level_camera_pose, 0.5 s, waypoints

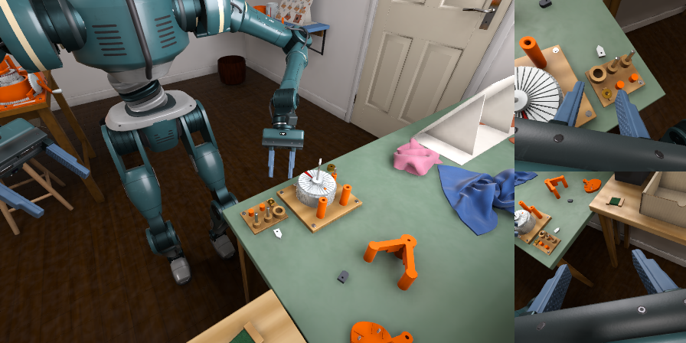R -335 287 300, 73 64 -23, -30 1 -95, 81. L 49 469 531, -10 71 -70, -99 -1 14, 42. Base. Camera 570, -2 65 76, 100 3 0
R416572325573564477470501405081 L512617383490571430401499514042 B500500500

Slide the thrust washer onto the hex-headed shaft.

L505628382499563422400499501042
